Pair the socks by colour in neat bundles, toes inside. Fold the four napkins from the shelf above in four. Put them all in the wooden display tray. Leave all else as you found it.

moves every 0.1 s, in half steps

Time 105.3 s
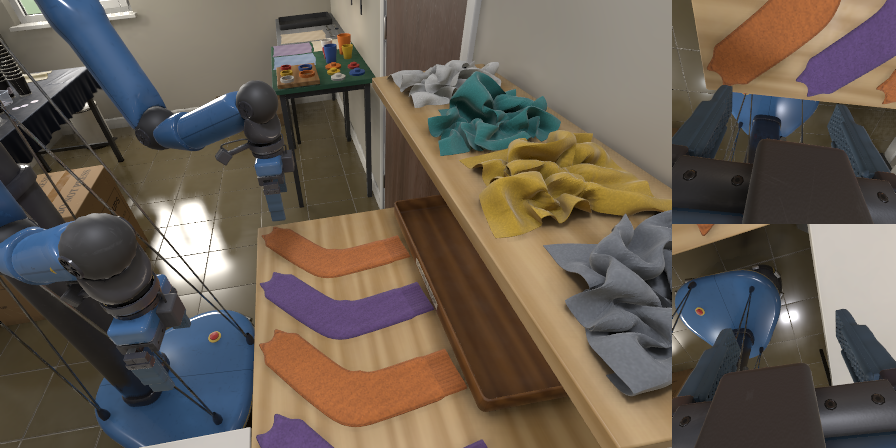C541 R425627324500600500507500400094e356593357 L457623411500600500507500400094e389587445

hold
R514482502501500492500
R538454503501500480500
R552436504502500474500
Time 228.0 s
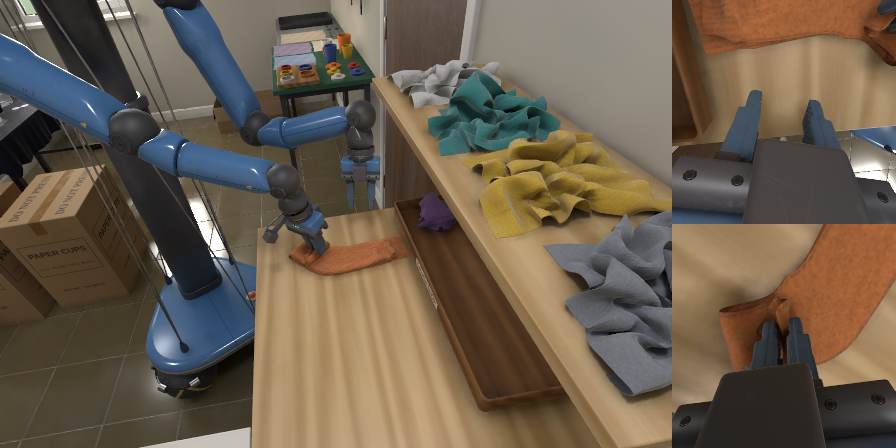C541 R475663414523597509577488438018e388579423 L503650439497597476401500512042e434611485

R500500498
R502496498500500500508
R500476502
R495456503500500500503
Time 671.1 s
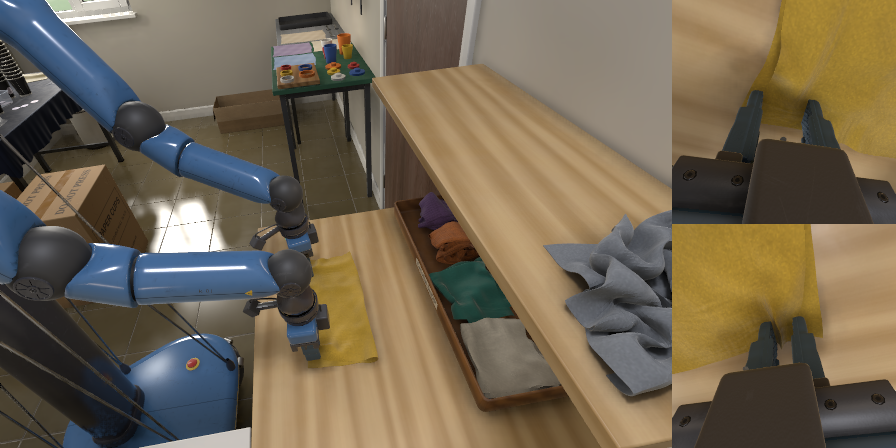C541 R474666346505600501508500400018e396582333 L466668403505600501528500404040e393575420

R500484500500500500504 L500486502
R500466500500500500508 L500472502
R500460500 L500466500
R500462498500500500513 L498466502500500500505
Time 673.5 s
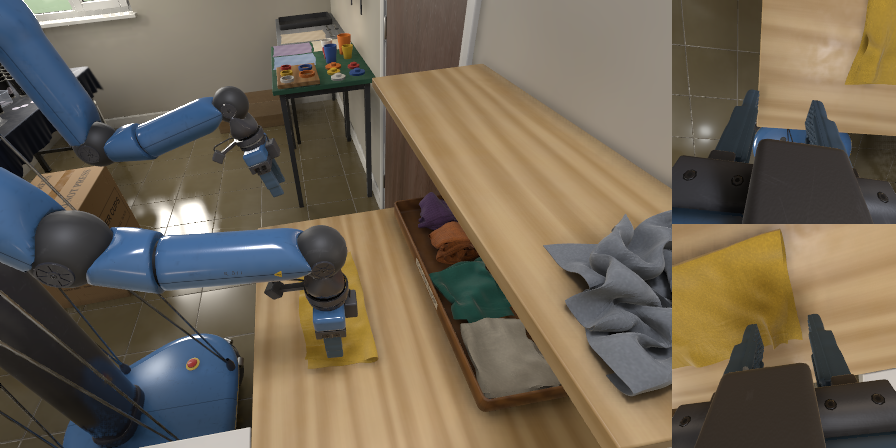C541 R485651342500600501504501400045e408576332 L451630442529596501505499400047e357589434

R492500511500510500500 L483456560502506488496
R492500513500510500500 L481456560502508488500
R494500513502508500500 L483454560500508486497
R494500513502508500500 L483456560500506486500
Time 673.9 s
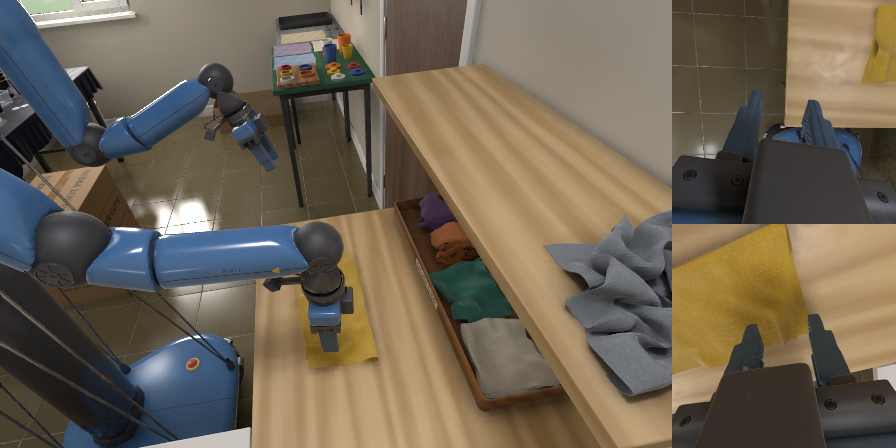C541 R484651345500600502497502400045e406576333 L448621454537593499500499400040e352590435

R494500511500508500500 L484458556502506488500
R497500508500506500500 L489474535
hold
hold
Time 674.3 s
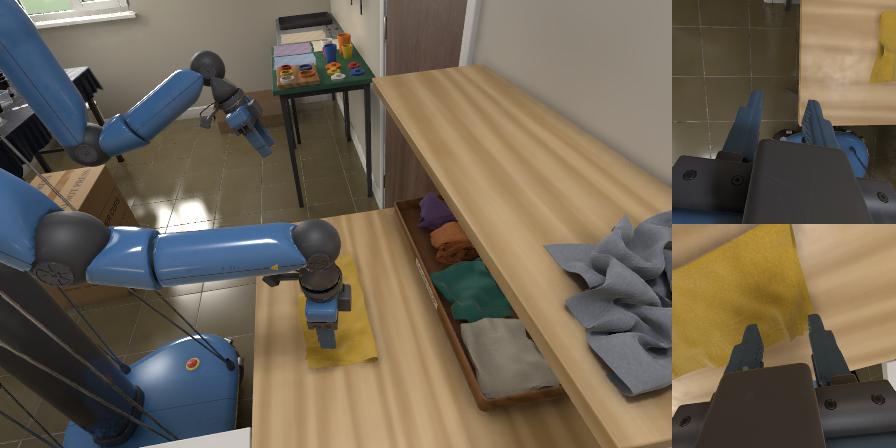C541 R483651346500600502493502400045e406577333 L445616462542591499497500400040e351590435

R500500498
hold
hold
R498504500 L500504500
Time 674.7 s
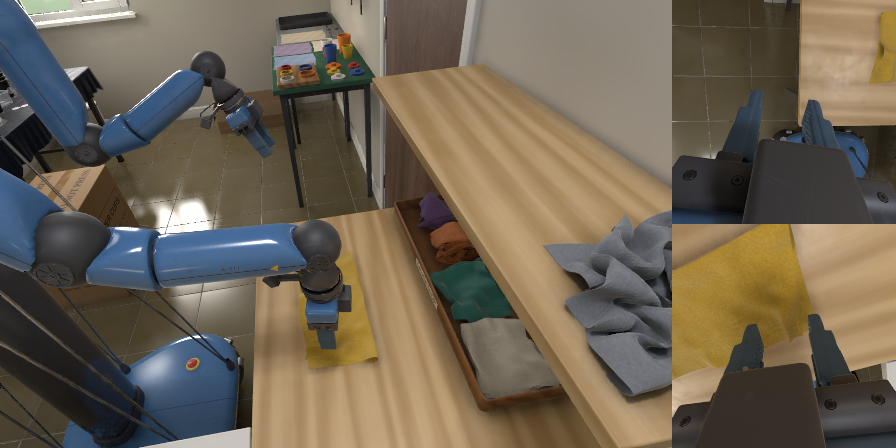C541 R483651346500600502493502400045e406577333 L446616461542591499497500400040e351590435

R500516500e500518500 L500518500e500518500
R500532500e500536500 L500534500e500536500
R500544500e500542500 L500544500e498544500
R500548500e502540500 L500546500e496542499
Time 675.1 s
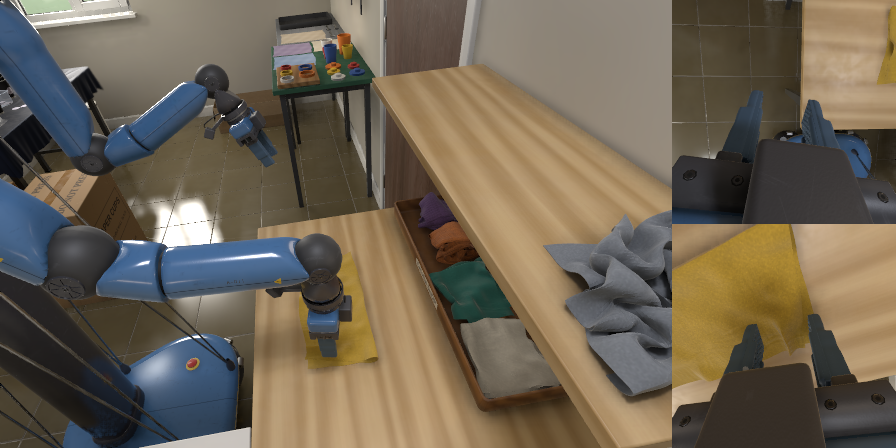C541 R483660346500600502493502400045e406583333 L446624461542591499497500400040e351596435

R500544500e502540500 L500542500e498540500
R500530500e498540500 L500530500e502540500
R500514500e498528500 L498514500e502526500
hold
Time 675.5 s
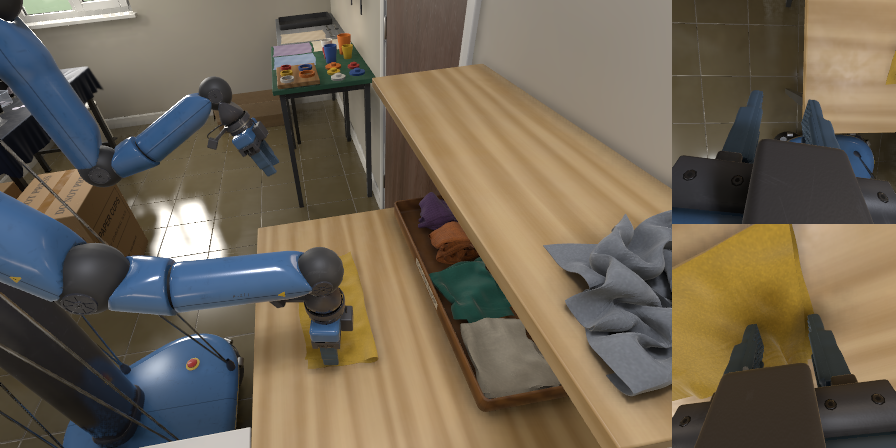C541 R483665346500600502493502400045e406591333 L446630461542591499497500400040e351604435

hold
hold
hold
R500502500
R500504500
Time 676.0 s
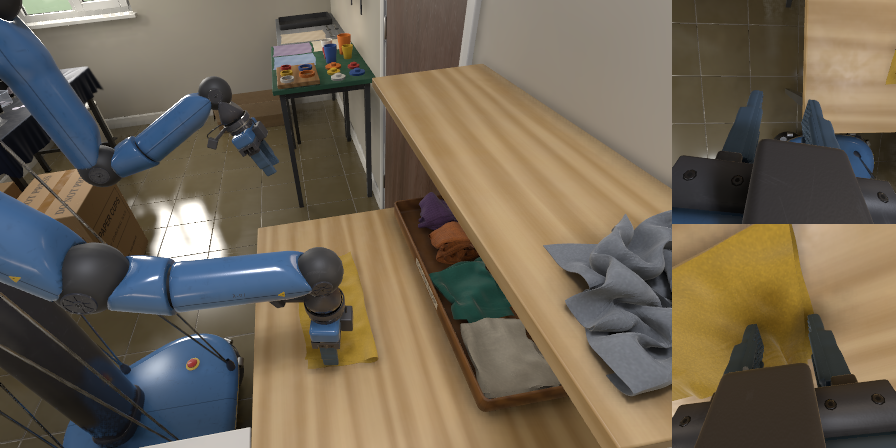C541 R483666346500600502493502400045e406591333 L446630461542591499497500400040e351604435

R500506500
R500506500
hold
hold
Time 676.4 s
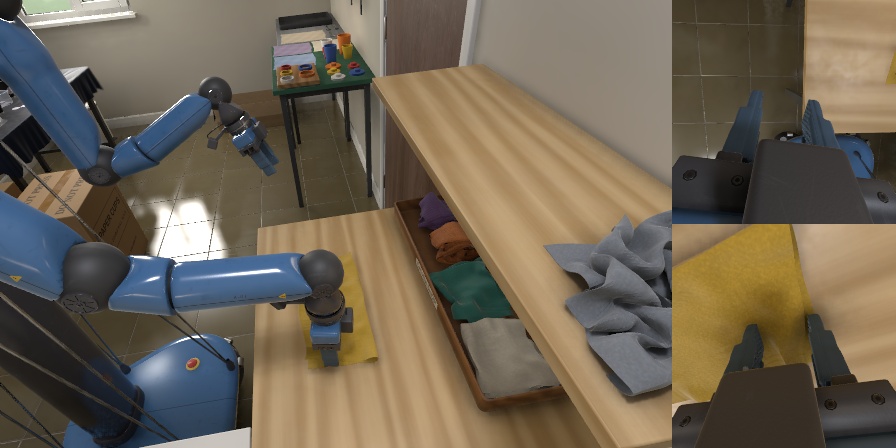C541 R483667346500600502493502400045e406590333 L446630461542591499497500400040e351604435

R500500500500500500497
L500500500
hold
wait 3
R498504500
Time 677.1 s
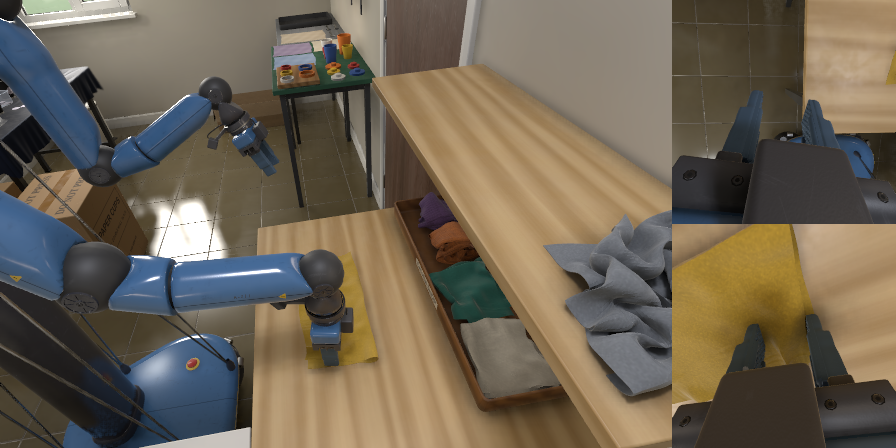C541 R483667346500600502493502400042e406590333 L446630461542591499497500400040e351604435

R498508500500500500503
R500506500
R500504500
R500506500500500500497
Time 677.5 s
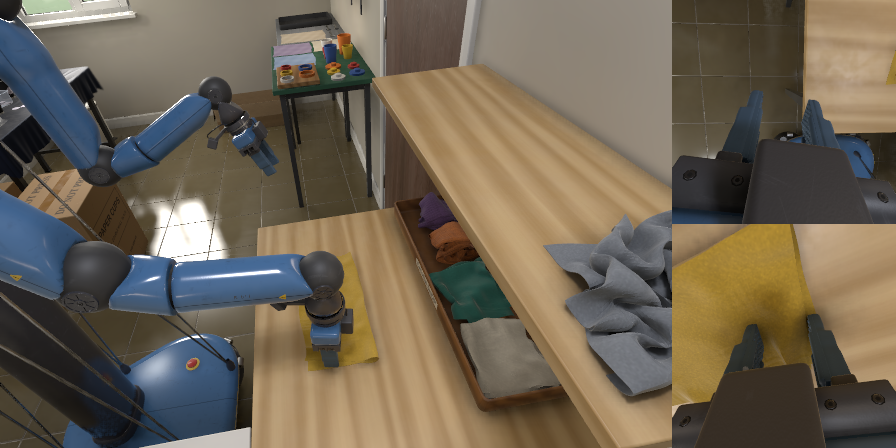C541 R483668346500600502493502400045e406590333 L445630461542591499497500400040e351604435

R500506502500500500490
R499506504
R499506508502500500492
R498506512
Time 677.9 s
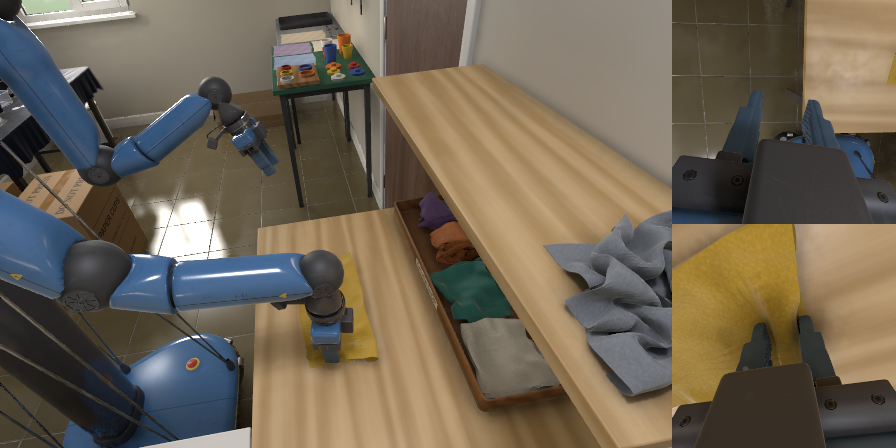C541 R483668347500600501493501400029e407590334 L445630461542591499497500400040e351604435

R498506512502500500492
R498506512
R498506512502500500492
R498506512
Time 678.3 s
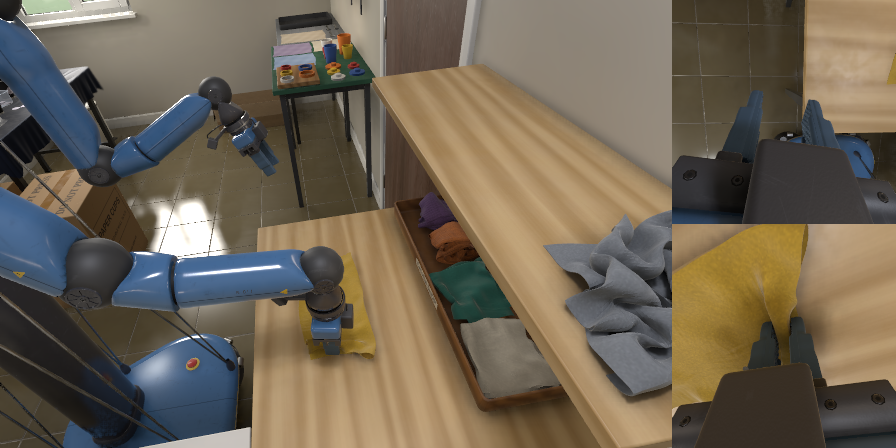C541 R484668349501600502493502400014e407590335 L445630461542591499497500400040e351604435

R499506510500500500493
R499506508500500502493
R499506506502500502495
R497506504502500500495
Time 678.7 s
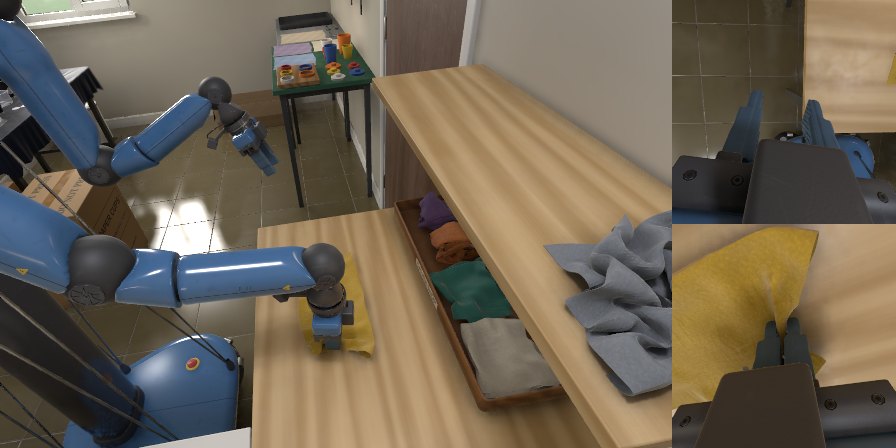C541 R484668351500600502493502400008e408589335 L445630461542591499497500400040e351604435

R498506502
hold
hold
hold
R497488504496500499500
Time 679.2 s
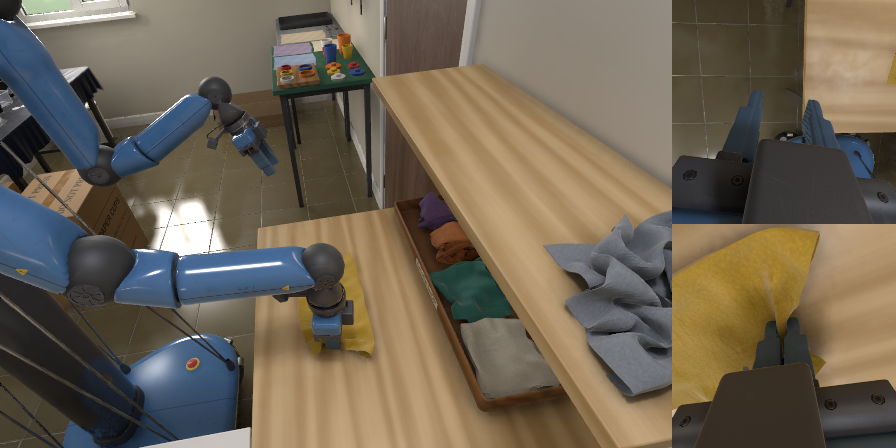C541 R484667351500600502493502400007e407589335 L445630461542591499497500400040e351604435

R497468510492500499500
R498456516492500499500
R495456520492500499500
R496458526490500499500
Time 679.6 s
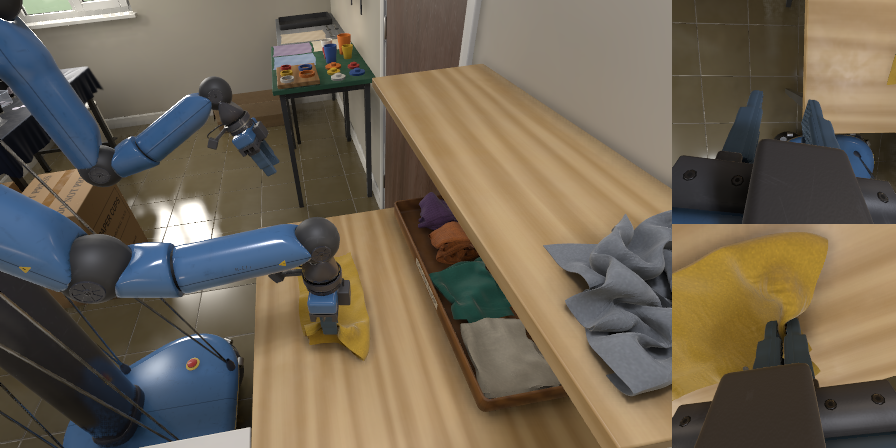C541 R483658355502600495493495400007e405591337 L446630461542591499497500400040e351604435

R495460532490500501500
R496464540490500501500
R496470540492500499500
R496484526496500499500
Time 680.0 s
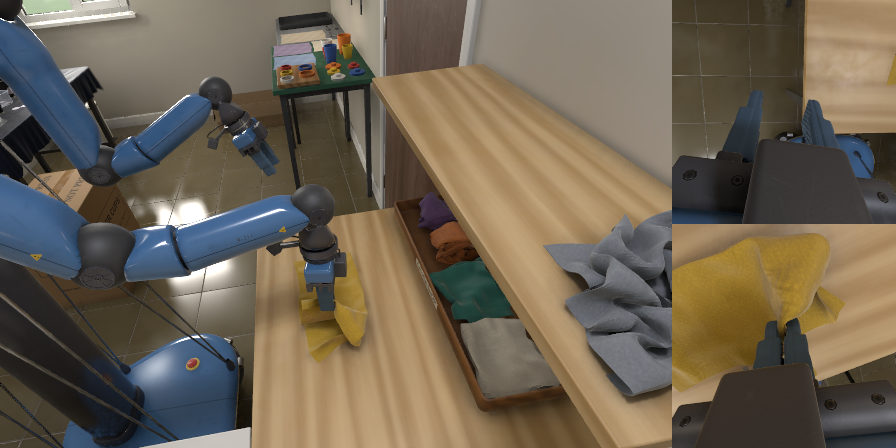C541 R482652362502599489493489401007e405589342 L446630461542591499497500400040e351604435

R497494508498500500500
hold
hold
hold
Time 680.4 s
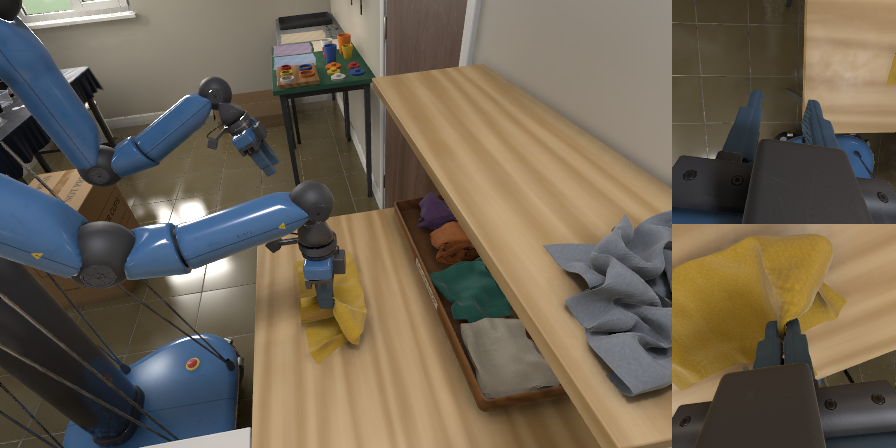C541 R482651363502599488493488401007e405589343 L446630461542591499497500400040e351604435

hold
hold
L500504500
R500498500e500510500 L500510500e500512500
Re500522500 L500518500e500522500
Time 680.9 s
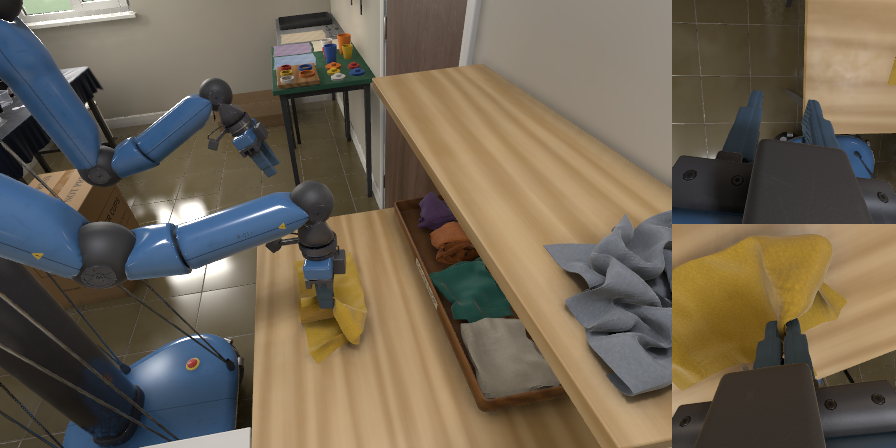C541 R482651363502599488493488401007e405590343 L446631461542591499497500400040e351605435

Re500528500 L500524500e500528500
R500498500e502532500 L500530500e500532500
Re502534500 L500534500e500536500
Re504536501 L500536500e500538500
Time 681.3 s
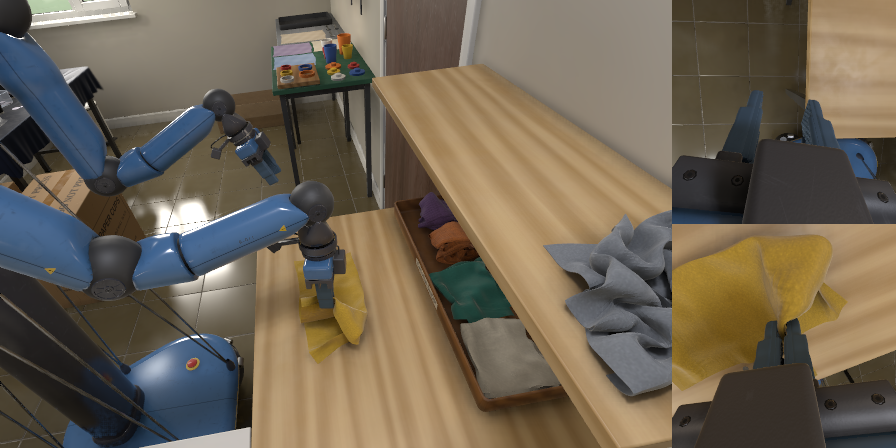C541 R482651363502599488493488401007e405597343 L446638461542591499497500400040e351612435

Re504536501 L500536500e500538500
Re504534501 L500534500e498536500
R500500500e506528503 L500530500e498532500
Re504524503 L500524500e498528500
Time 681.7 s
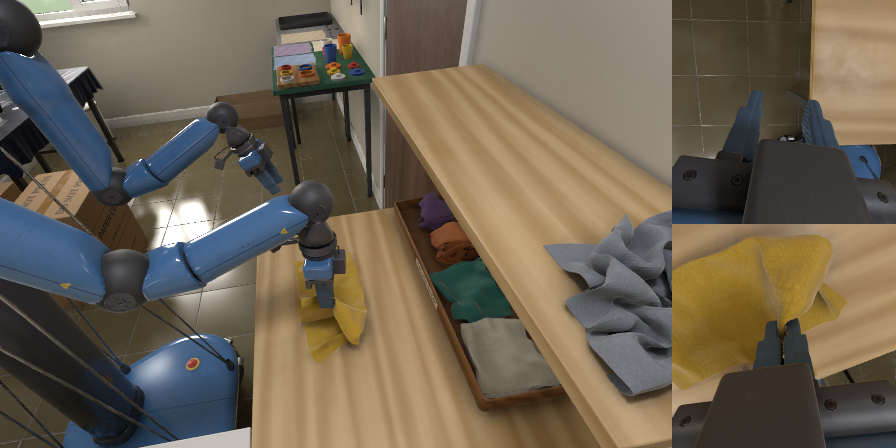C541 R482651363502599488493488401007e406604343 L446646461542591499497500400040e351620435

Re504518501 L498518500e498520500
L498512500e498512500
hold
hold
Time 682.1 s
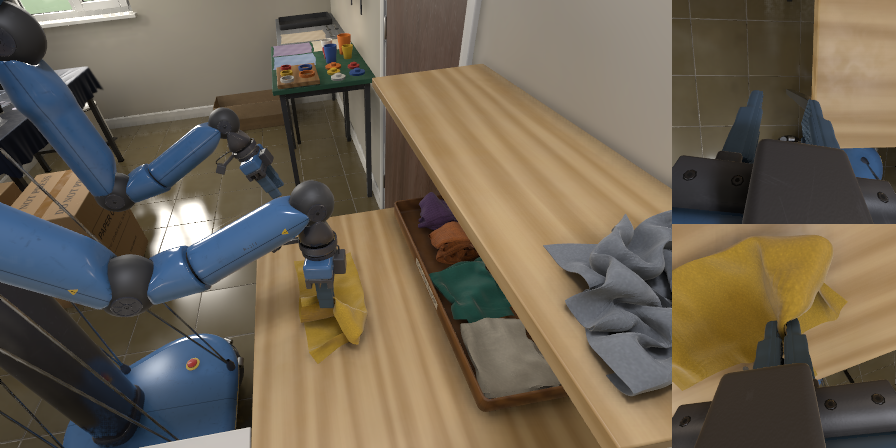C541 R482651363502599488493488401007e407607344 L446648461542591499497500400040e351623435

R495494521496500499500
R494486544492500499500
R492484553490500499500 L500500500
R492486557490500501500
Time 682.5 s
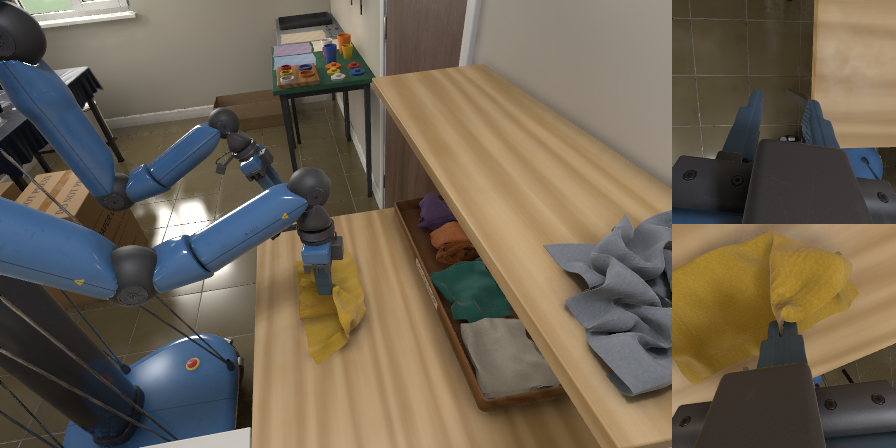C541 R481648371503598483493483402002e408605348 L446648461542591499497500400040e351623435

R492494557490500501500
R492500555492500499500
R490506553492500497500
R493508551492500499500
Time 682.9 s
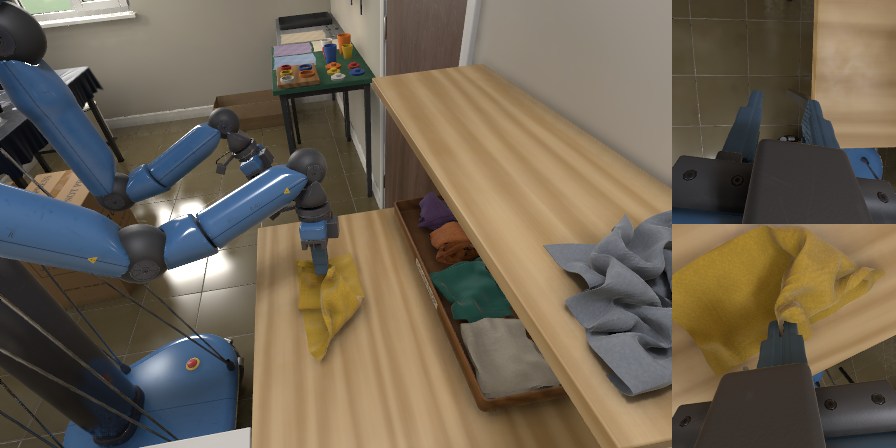C541 R479648384503597476493476403002e409601357 L446648461542591499497500400040e351623435

R493516548490500499500
R494518544492500499500
R496512526496500499500
hold
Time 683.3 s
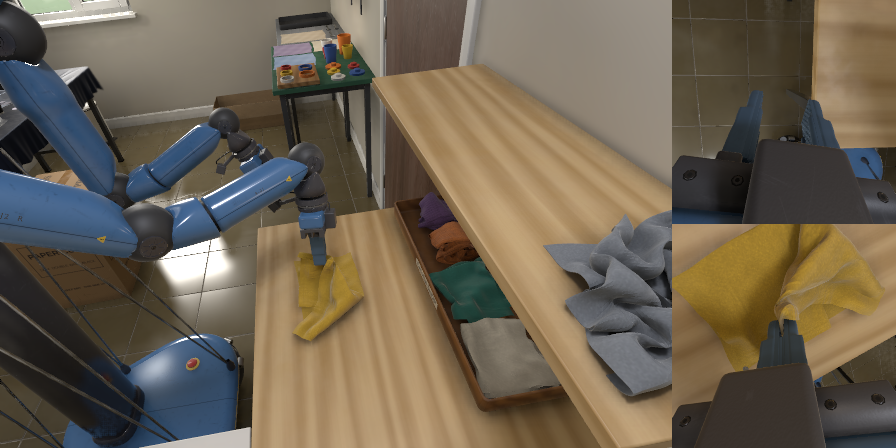C541 R478651392504595470493470405002e410597363 L446648462542591499497500400040e351623435

hold
hold
hold
hold
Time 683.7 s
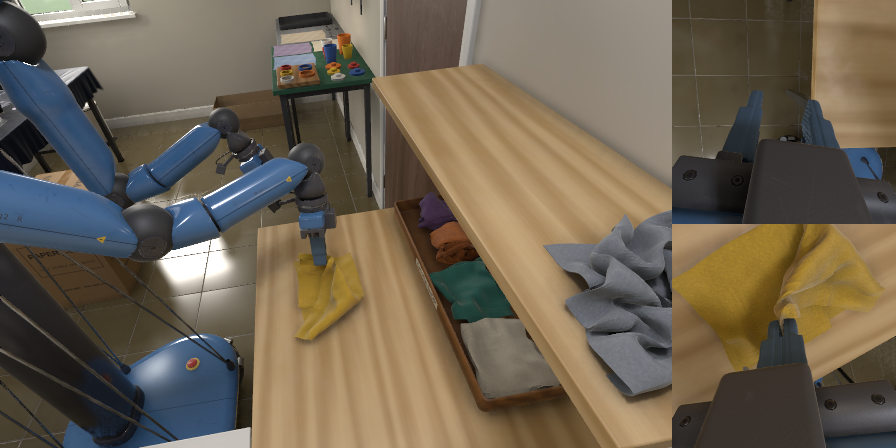C541 R478651392504595470493471405002e410597363 L446648461542591499497500400040e351623435

hold
R498514514496500499500
R496528528490500499500
R495534532490500499500
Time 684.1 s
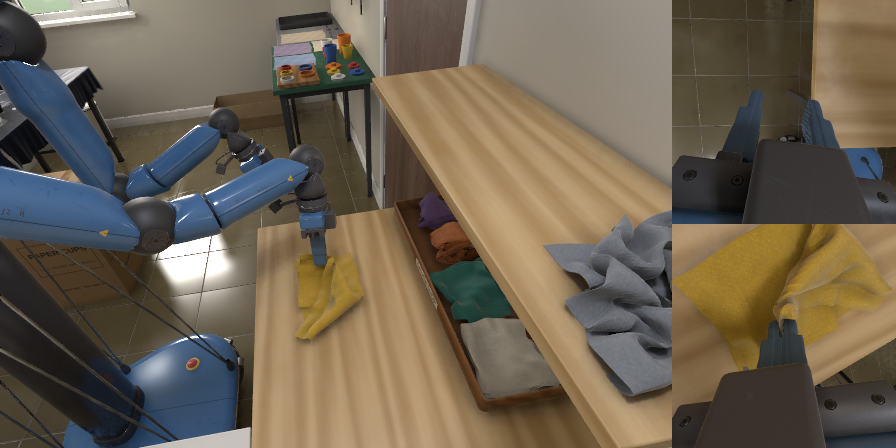C541 R477655395504594467493467406002e411594366 L446648461542591499497500400040e351623435

R496536526490500499500
R498540516490500499500
R499538508492500499500
R499522504
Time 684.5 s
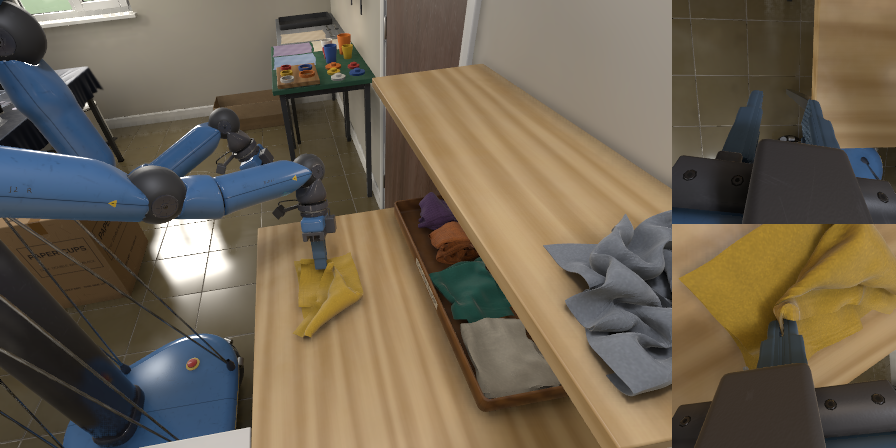C541 R477662399505592460492461408002e416583374 L446648461542591499497500400040e351623435

R498506502
hold
hold
R498500502500500500507
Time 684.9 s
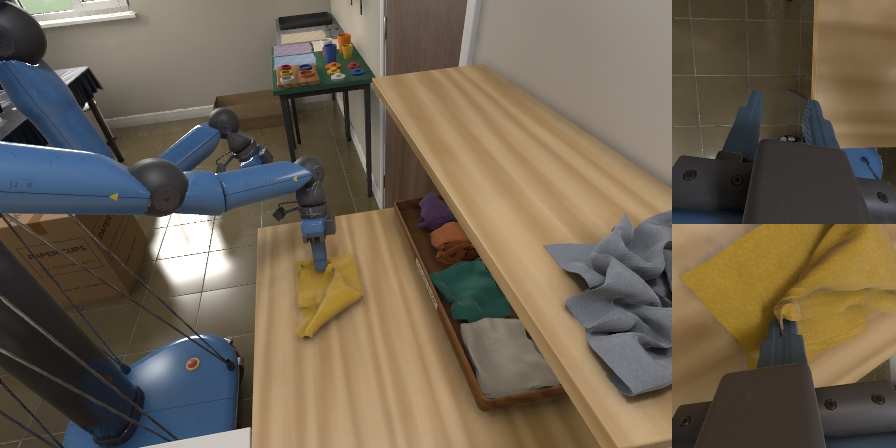C541 R477664399505591460492460409002e416582375 L446648461542591499497500400040e351623435

R493500503500500500514
R492500503
R492498503500500500516
R495484509
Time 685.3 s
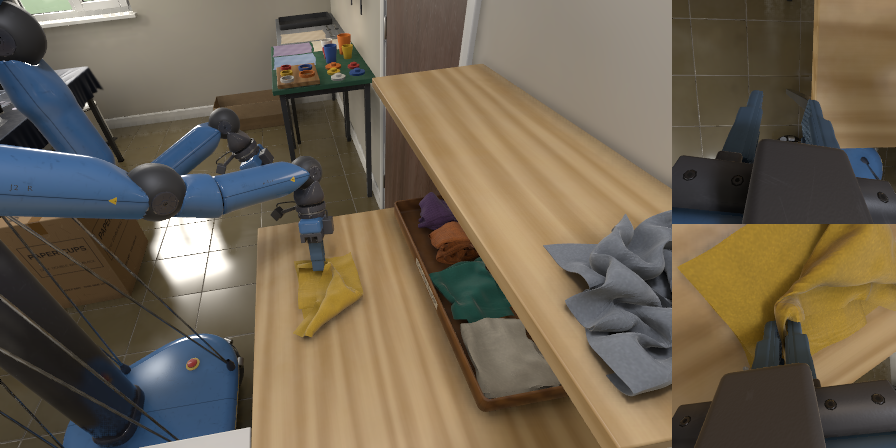C541 R475664400505591460492460409016e415585374 L446648461542591499497500400040e351623435

R496472514500500500504
R498466516
R498468514500500500504
R497476495508504497500
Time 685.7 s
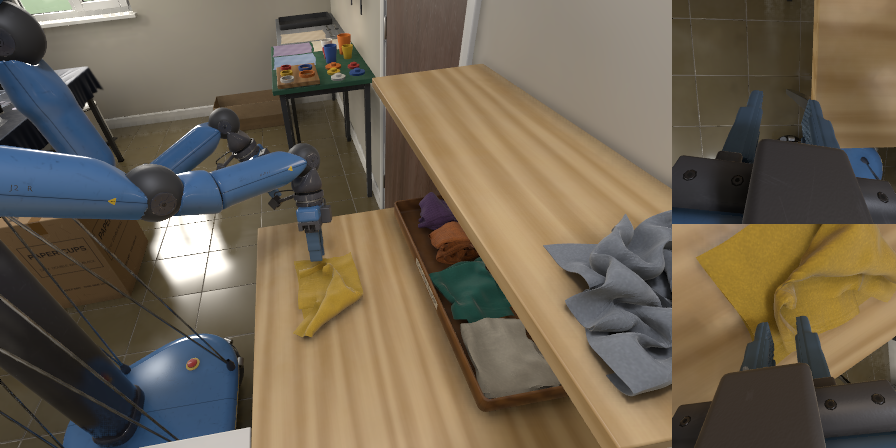C541 R475657403505592460492461408024e413585375 L446648461542591499497500400040e351623435

R494486471517510496500
R494492455521514497505
R495490449525516498500
R494490447527516498504
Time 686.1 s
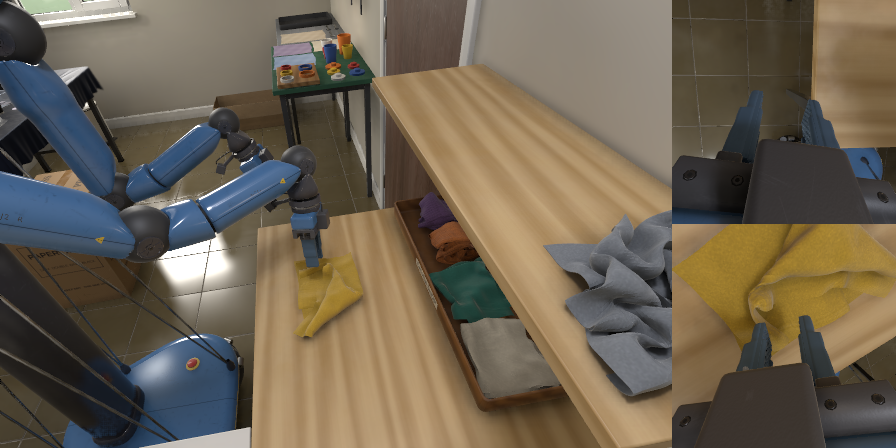C541 R474654395505597475482476405029e407600362 L446648461542591499497500400040e351623435

R492488444527516496500
R492488444527516496505
R494488447529518496500
R494490447525518498500
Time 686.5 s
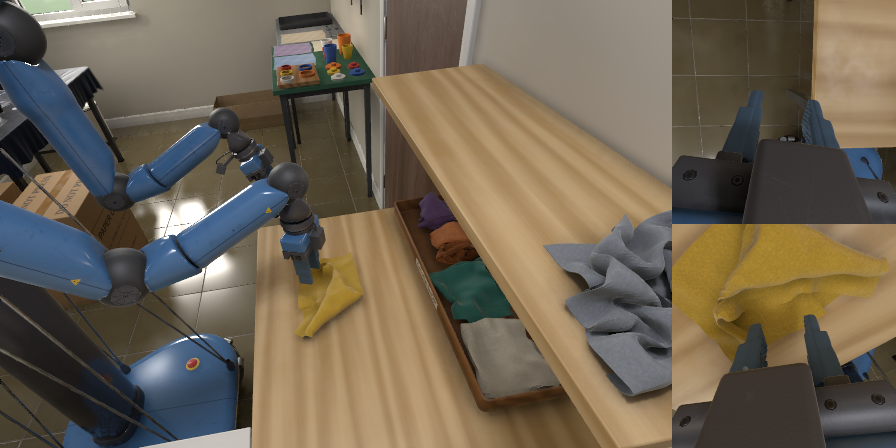C541 R472652383506600496469498405038e400610348 L446648461542591499497500400040e351623435

R490498446512518498500
R486506445504518501500
R483508447500518502500
R483508447500518502500
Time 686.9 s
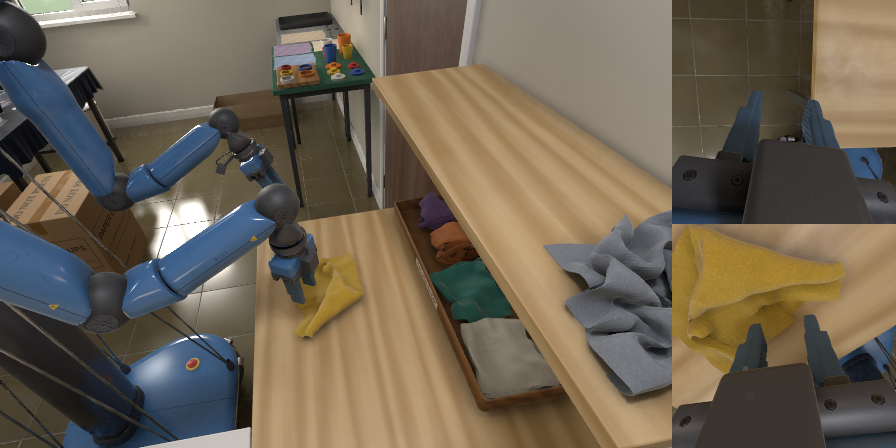C541 R469652371506600501457504410038e394614341 L446648461542591499497500400040e351623435

R483510447500518502500
R487508454500514502500
R492504473500508502500
hold
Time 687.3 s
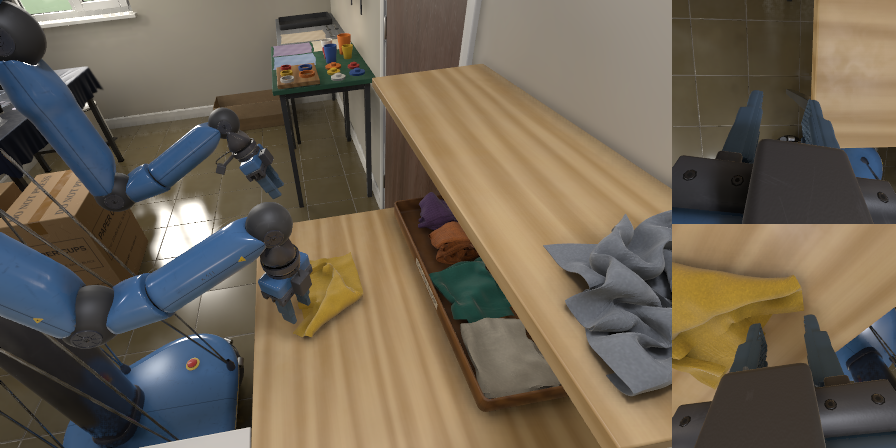C541 R466654362505600501447503415038e390617337 L446648461542591499497500400040e351623435

R500500502500500500500
hold
R503500507500498500500
R510504526500492500500
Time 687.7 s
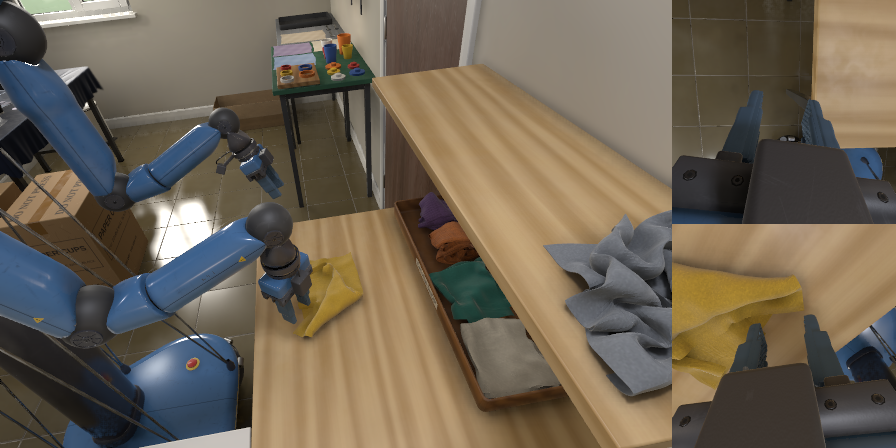C541 R466654362505600501448503415038e390616337 L446648461542591499497500400040e351623435

R518506545498486500500
R521506552498484502500
R521506552498484502497
R521506552498484500500
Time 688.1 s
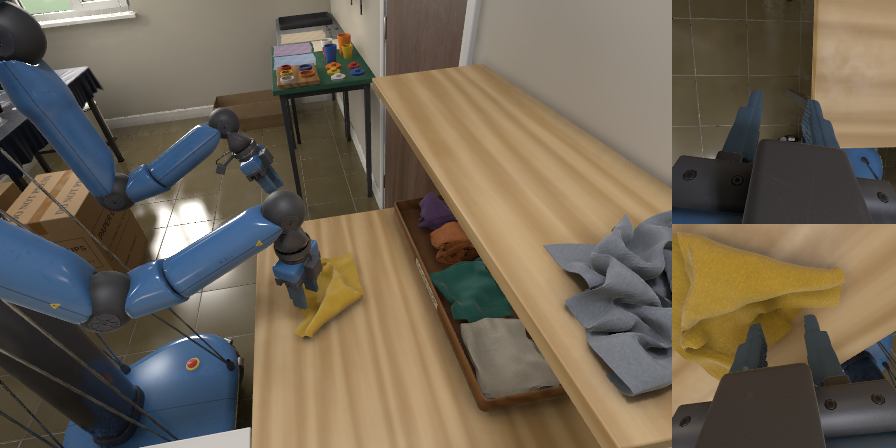C541 R471656373504600500458501409038e396613342 L446648461542591499497500400040e351623435

R521506552500484500500
R521506552500484500500
R521506550500484500500
R521506550500484500500
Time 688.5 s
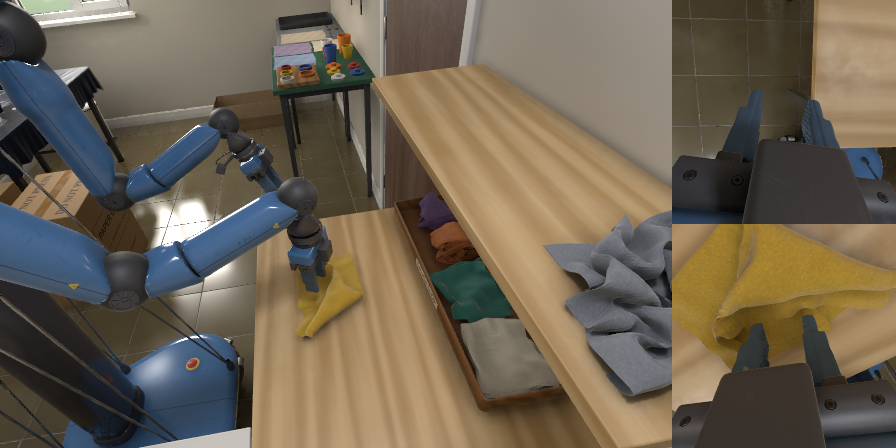C541 R476657384503600500470501405035e403608348 L446648461542591499497500400040e351623435

R518504545498486500500
R510502526500492500500
hold
R498498498500500500500
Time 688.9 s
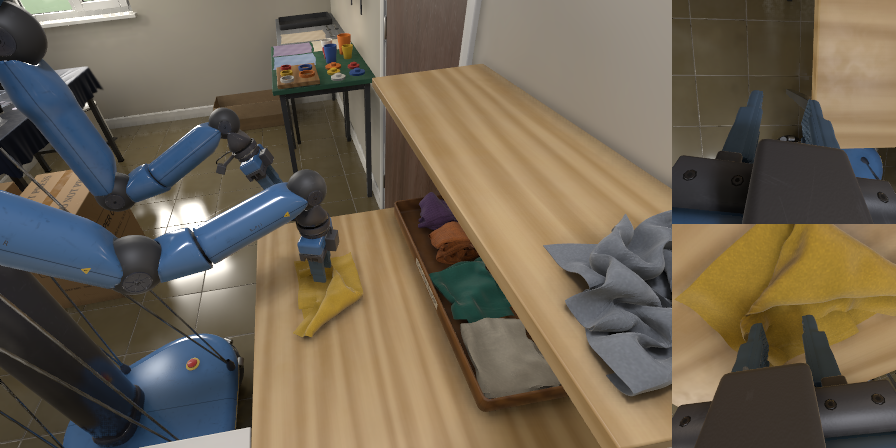C541 R478658391503600499476500403035e406605352 L446648462542591499497500400040e351623435

R498498498
R500504500
R504516501
R506526499
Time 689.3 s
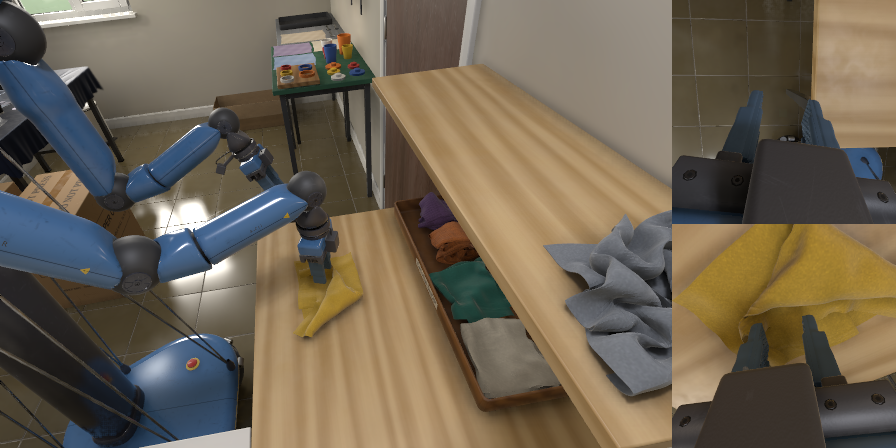C541 R478660390503600499476500403035e406605352 L446648461542591499497500400040e351623435

R506528499502500502500
R504526499
R502520498500500500497
R500516498500500500509
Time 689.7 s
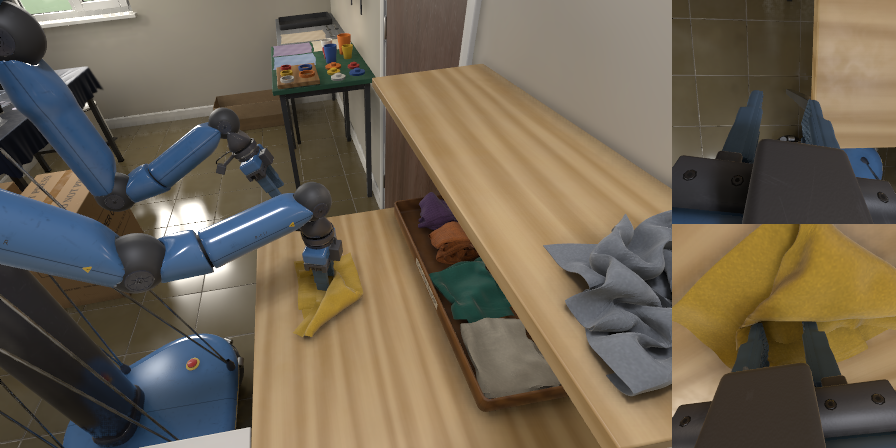C541 R479665390502600500476500403035e408604352 L446648461542591499497500400040e351623435

R500514500
R500512500500500500504
R500506498500500500506
R499504496500500500490
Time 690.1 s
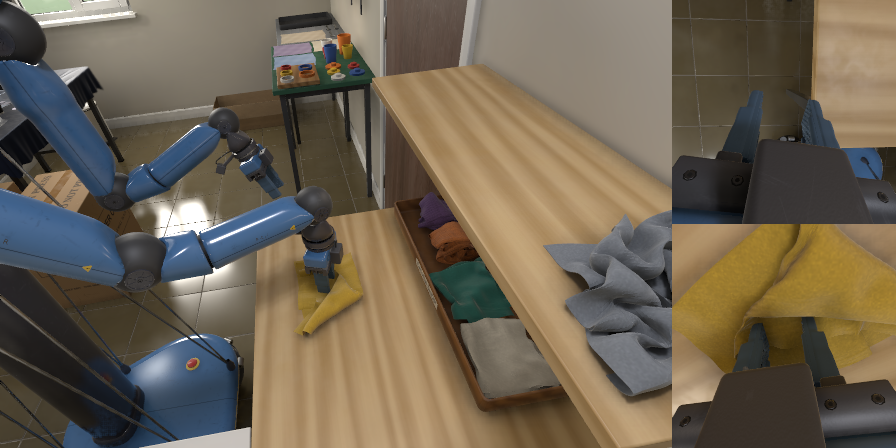C541 R479667390502600500476500403034e408603353 L445648461542591499497500400040e351623435

R499504496
R499504494500500500490
R497504493500500500493
R497504493498500500490
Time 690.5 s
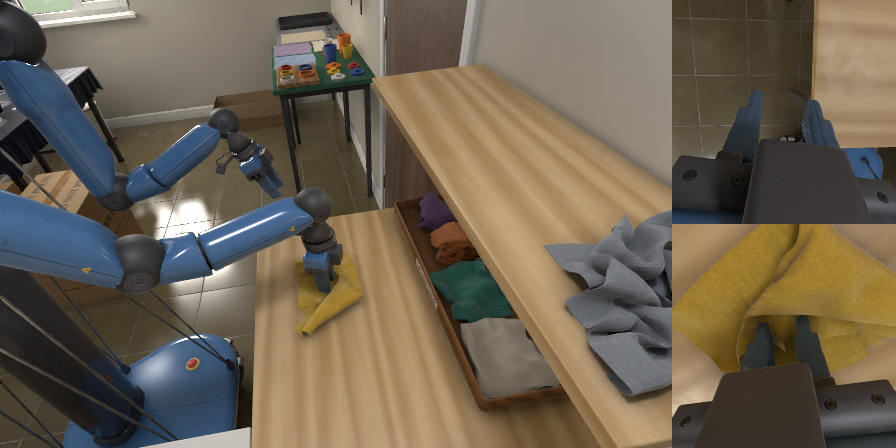C541 R479667389502600500476501403024e407604352 L445648461542591499497500400040e351623435

R499504496498500500490
R499504496500500500490
R499504496500500500493
R499504496500500500493
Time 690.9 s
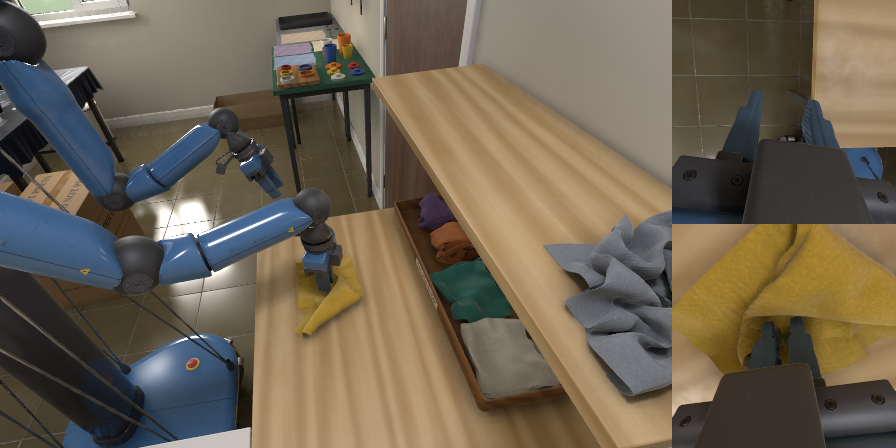C541 R479667389502600500476500403014e407604352 L445648461542591499497500400040e351623435

R498504498500500500493
R498504498
hold
hold
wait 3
